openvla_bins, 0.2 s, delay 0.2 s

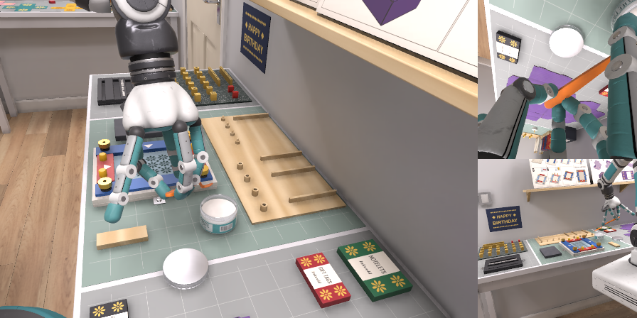R -93 43 494, 13 97 20, 96 -8 -25, 10, tips 0 -12 145, 95 -31 143, 7 12 145, -7 12 145, -99 -32 141. Base. Camera 462, 6 -84 -55

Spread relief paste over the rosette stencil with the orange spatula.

158 123 120 105 94 126 30 128 128 128 128 128 128 128 127 128 128 128 128 128 128 128 128 128 128
